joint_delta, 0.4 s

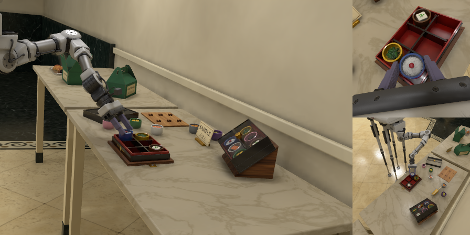R joints -35 102 107 130 138 45 -74, 673 -281 70, 49 -52 -70, -72 -69 1, 55. Torso joints 607. Base. Camera 99 -1708 543, 47 85 -25, 88 -46 11

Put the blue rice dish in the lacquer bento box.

R503474516495529506499490 B500500500
